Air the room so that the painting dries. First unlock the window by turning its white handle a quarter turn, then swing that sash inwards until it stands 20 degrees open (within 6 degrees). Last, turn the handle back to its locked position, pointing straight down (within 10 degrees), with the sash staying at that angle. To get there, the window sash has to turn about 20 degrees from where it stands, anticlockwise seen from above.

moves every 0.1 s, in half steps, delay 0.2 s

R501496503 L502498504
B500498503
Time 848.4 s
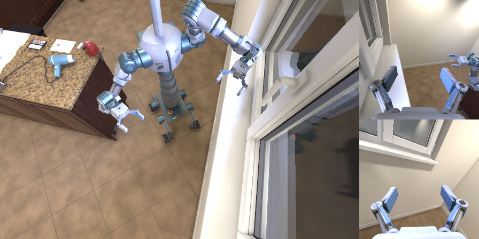C566 R436693327577507436442465426096e363757389 L544658354440509420420491559096e509627433

B501493512
B501486523
L496496499 B502479534
B503472545
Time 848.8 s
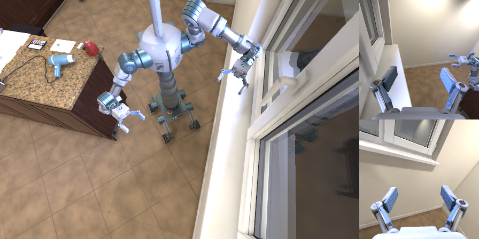C566 R439693326579508439445465424096e363757384 L547658356443509418418491556096e508627434

B504466554
B504462562
B505459568
B506456573
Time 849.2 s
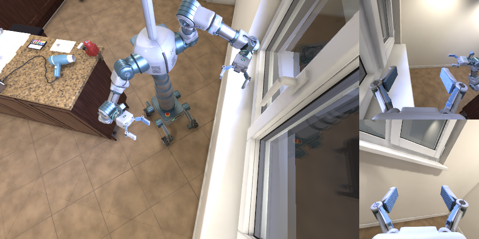C566 R449693316588507452457465416096e365757362 L550658363457509410410491543096e499627434

B507455576
B507454578
R501498503 B507454577
B506455575
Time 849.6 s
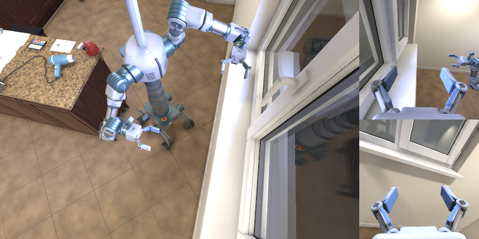C566 R466693305596507474478465409096e374757331 L554658374478509403403491521096e489627432

B506457571
B505461565
B504466557
B503471548
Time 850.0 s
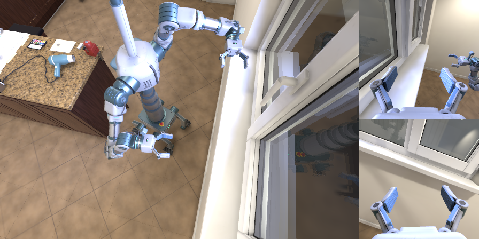C566 R485693299600507495498466406096e389757305 L555658385500509400400491499096e480627428

B503476539
B502483528
B501490516
hold
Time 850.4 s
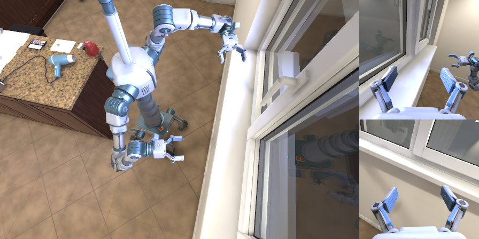C566 R496693297599507507510466407096e400756291 L555658391512509401401491487096e476627425

hold
hold
hold
hold
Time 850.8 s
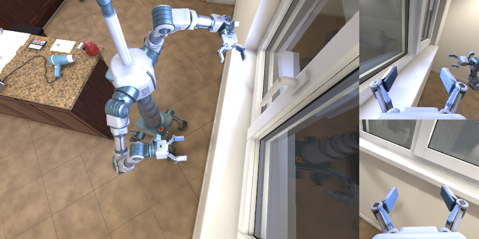C566 R497693298599507508510465407096e401756290 L555658393513509401401491486096e475627425

hold
R509482494502502501500
R521464490503504502497
R532444488505506506500 L499498504
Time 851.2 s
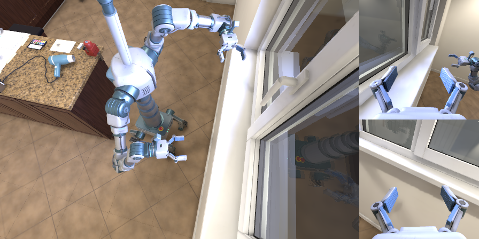C566 R497692297599508508510466407096e402755289 L555658392513509401401491486096e475627425

R541430487507508507496
R545418487508510510500
R547410488508510510500e568396454
R544406492509512508500
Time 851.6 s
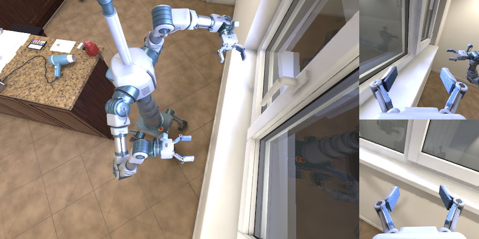C566 R507679294599514503507471404090e411737277 L555658392513509401401491486096e475627425

R544404496510512510497
R542402502510512510500
R538400509509512508500
R533400515510510510500
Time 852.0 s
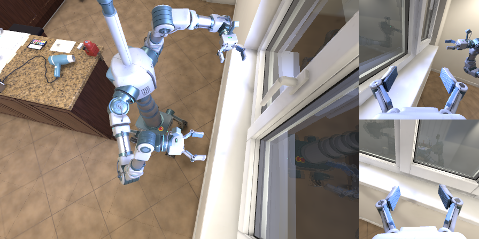C566 R517659291597522495500479402087e430715273 L555658392513509401401491486096e475627425

R530398520510512510496
R526398525509512511500
R521400529509512511500e568398546 Le504502498
R517400536509512508500e560402553
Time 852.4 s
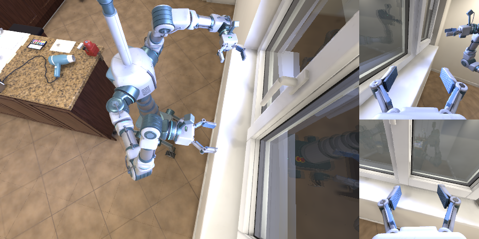C566 R524638294595531489493486401083e447692279 L555658392513509401401491486096e475627425

R513400541509512508497e545398558
R509402547509512511500e523388559
R505404549509512511500e506388562
R500404553509512508500
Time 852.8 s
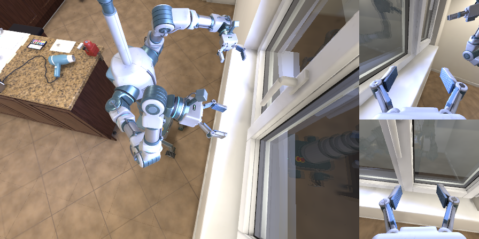C566 R528618301590540484485493401080e456669291 L555658392513509401401491486096e475627424

R496408555507512507496
R495418557507510507500
R494432552505508506500
R495448540505506503500
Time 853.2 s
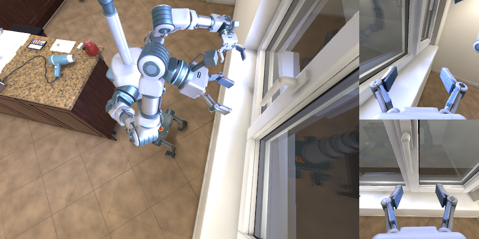C566 R528599311585548479477498403076e456646309 L555658392513509401401491486096e474627424

R495464528503504502500
R497480515
R497492505
hold
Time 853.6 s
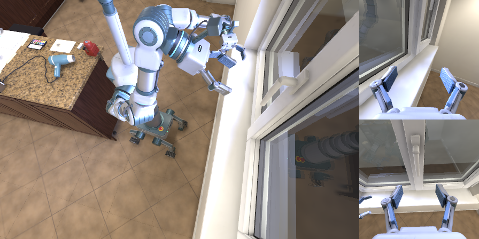C566 R527591317583551478474500403076e454637320 L555658393513509401401491486096e474627424

hold
hold
hold
R497496505
R497494508
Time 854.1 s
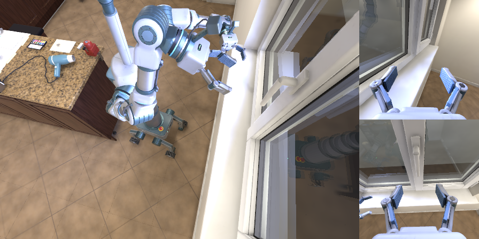C566 R527591317584550478474500403076e454637319 L555658392513509401401491486096e474627424

hold
hold
hold
R518510498500500500494
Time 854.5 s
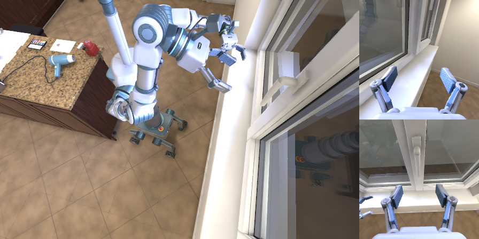C566 R527591318584550478474500403076e454636320 L555658392513509401401491486096e474627424

R541522494500500500487
R566538489
R581546485500500500494
R586550484
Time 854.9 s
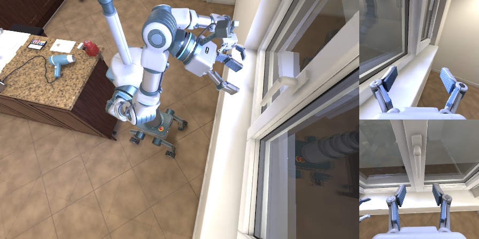C566 R535596316583551478474500403063e457639319 L555658392513509401401491486096e474627424

R583546484498500499493
R569538487
R553530490499500497494
R533520494
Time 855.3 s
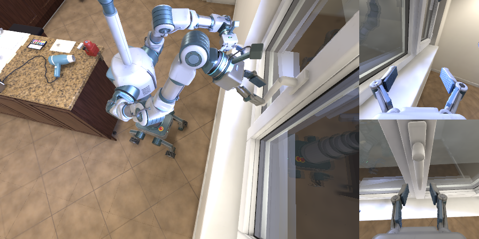C566 R554606312583551478474500403050e464644321 L555658392513509401401491486096e474627424

R519510496
R506502499
R499498502500500500500
hold
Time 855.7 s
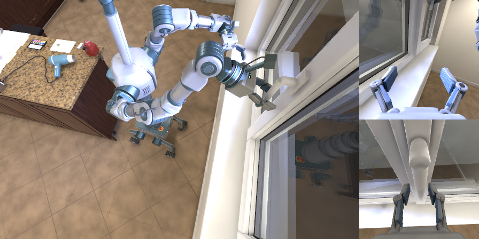C566 R560610311584550478474500403045e466646322 L555658392513509401401491486096e474627424

R496498502500500500460
R496498502500500500460
R496498502500500500460
R498498503500500500471
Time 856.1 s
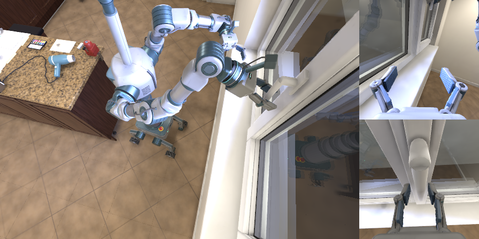C566 R560610311583551478474500403029e466646322 L555658392513509401401491486096e474627424

hold
hold
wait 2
R496496502492500502500
R493496493482500505500
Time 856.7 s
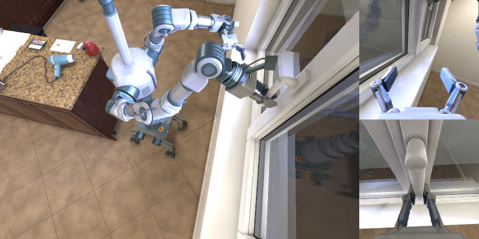C566 R559610310583551478474500403015e466646323 L555658392513509401401491486096e474627424

R491494482467500509500
R487492469456502511500
R483490457453502512500
R481488446453502512500
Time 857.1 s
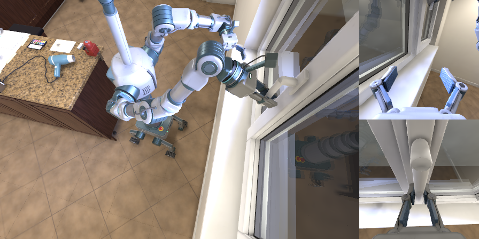C566 R559610310582550472475487404019e466645323 L556658393513509401401491486096e474627425

R477482438453502512500
R476478435454502510500
R477472438454504510500
R476470443454504510500
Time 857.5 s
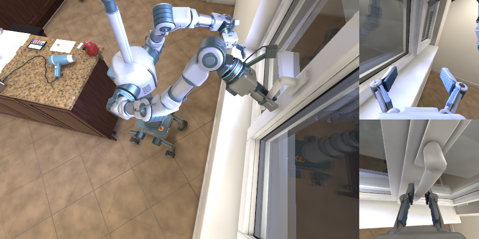C566 R558609306578547459478458412022e464646320 L556658394513509401401491486096e474627424

R479466449457502510500
R479464452457502510500e503496509
R479462459456502508500e503500507
R480460465456502508500e499498504
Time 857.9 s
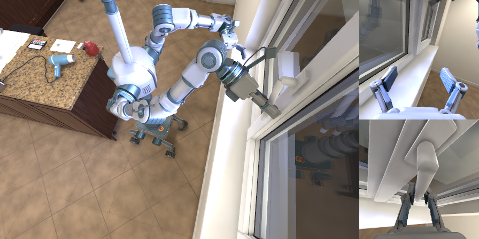C566 R557605298575539446483433428018e464645320 L556658393513509401401491486096e473627424

R481458468456502508500e498496503
R481454470454502507500e493490500
R482452473454502507500e488488499
R484452477456502508500e490490500
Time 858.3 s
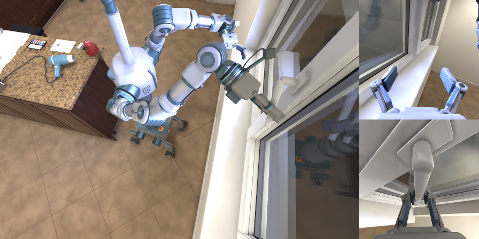C566 R555601293572528437489414450017e462645318 L556658393513509401401491486096e474627424

R484452482456500508500e494494498
R486450485456500508500
R486448488454502507500
R487448491454500507500
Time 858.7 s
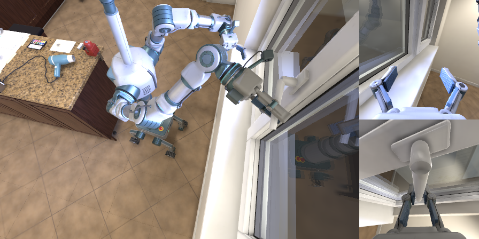C566 R555595290571514431495403476017e460644317 L556658393513509401401491486096e474627424

R487452494459500506500e489490498
R488458497468500505500e489488502
R488466497479500503500
hold
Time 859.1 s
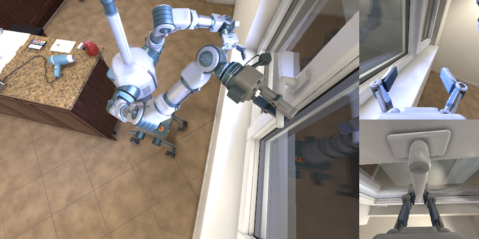C566 R555589289570500429501400501016e458642316 L556658393513509401401491486096e474627424

hold
hold
R474476499491496499500
R458476501491490499500
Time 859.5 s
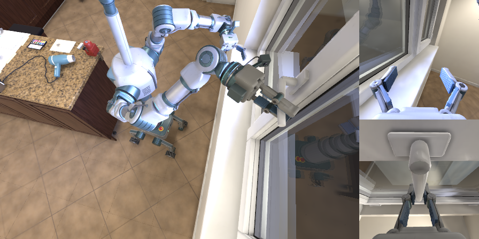C566 R555589289570499429503400504016e457642316 L556658392513509401401491486096e474627424

R437478503495482497500
R420482504498478496500
R410484501501476496500
R410488497502476497500
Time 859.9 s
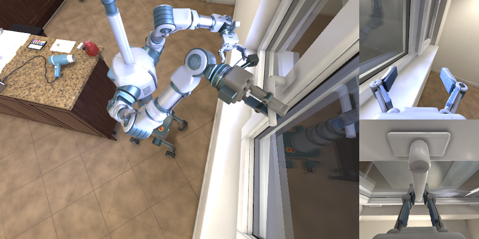C566 R545589290578500437502400502016e449644304 L556658393513509401401491486096e474627424

R417490494501476498500
R430492493503480499500
R447494493506484499500
R465496495506488499500
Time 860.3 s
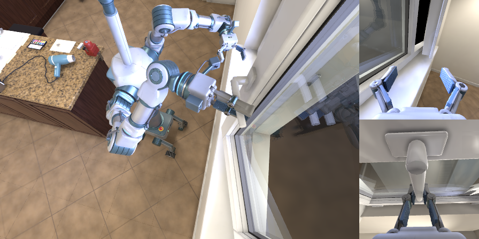C566 R528588290588500452500400500015e436649291 L555658392513509401401491486096e474627424

R482504498514496500500
R494514501526500501500
R502526504538502504500
R505536506544502506500
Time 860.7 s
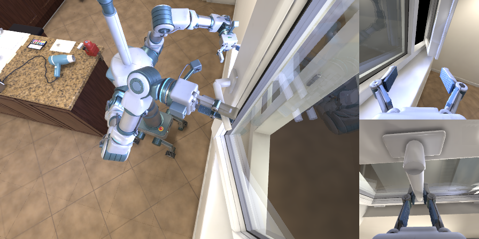C566 R522588289590502457499400494017e433651289 L555658392513509401401491486096e475627424

R506540509545500504500
R505540513545500504500
R506540516546500507500
R504540519543500508500
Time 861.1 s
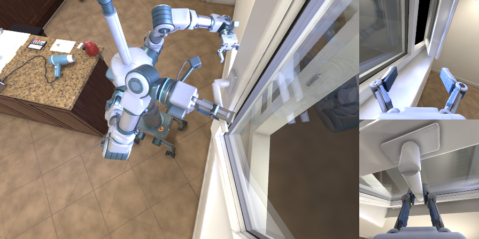C566 R522594290590515460501406467017e434651290 L555658392513509401401491486096e475627424

R504538522543500508500
R505536525543500508500
R505534528544500506500
R506534531544498506500
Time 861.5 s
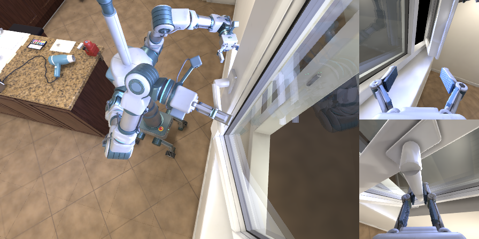C566 R522599292590528466503419442017e436650290 L555658392513509401401491486096e475627425

R505532532543498508500
R505530535543498508500
R505528539543498505500
R505526539543498505500
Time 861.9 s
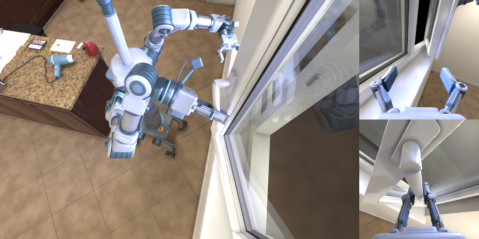C566 R522604296589539475505438422017e438650291 L555658392513509401401491486096e475627425

R505524542542496507500
R504520544543496505500
R505518547544496506500
R503516548543496505500
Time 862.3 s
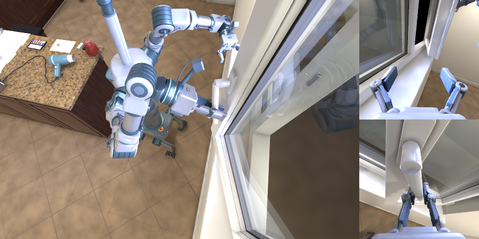C566 R521607301588546486505461408017e440651292 L555658392513509401401491486096e475627425

R502514550544494503500
R501510552544494503500
R503508553544496503500
R503506553544496503500
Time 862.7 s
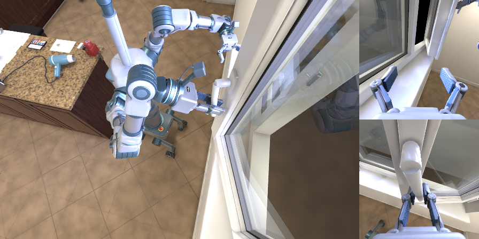C566 R521609306587550499506488401017e442651293 L555658391513510401401491486096e475627425

R502502550538496501500
R501502544530496501500
R501500537
hold
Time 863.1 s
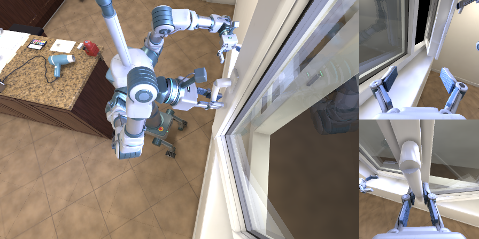C566 R521609310586550510506510401018e443652293 L555658391513510401401491486096e475627425

R501500534509496501500
hold
R500500532504496501532
R497500522491496499500
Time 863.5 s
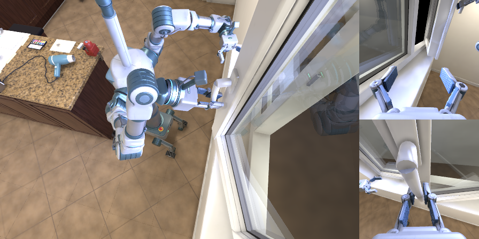C566 R521609310586550512507512401018e444652293 L555658391513510401401491486096e475627425

R492500512481496499540
R478490497486498500540
R462478489496500499539
R442468485
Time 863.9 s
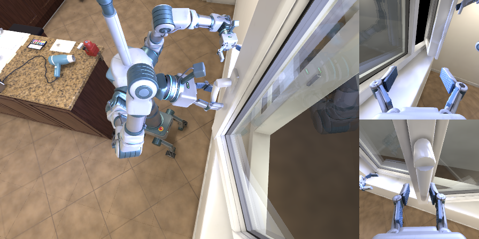C566 R519609313586551508509501400065e442652293 L556658394513509401401491486096e475627426

R427460487
R421456492
R426456498e461470507
R443464502e461472507
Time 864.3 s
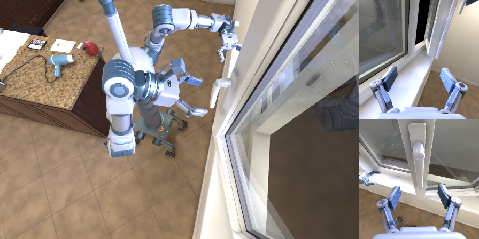C566 R505601309586550508508501400085e435648292 L555658392513509401401491486096e474627424

R461474505e474482506
R481484504
hold
hold
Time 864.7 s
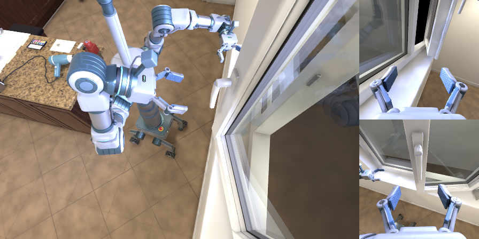C566 R496596309586550508509501400085e429643293 L555658392513509401401491486096e475627425

hold
hold
hold
hold
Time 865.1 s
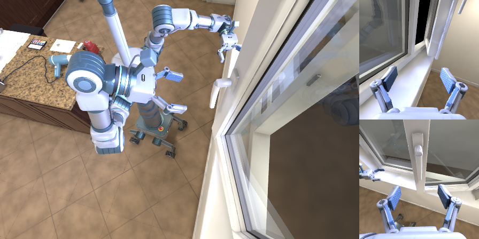C566 R496596309586550508508501400085e429643294 L555658392513509401401491486096e475627425

hold
hold
hold
hold
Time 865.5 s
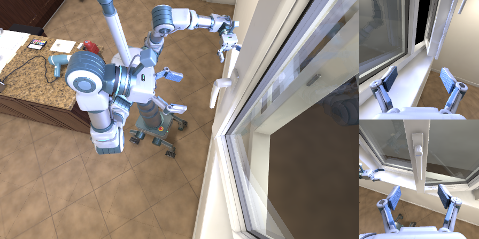C566 R496596309586550508508501400085e429643294 L555658392513509401401491486096e475627425

hold
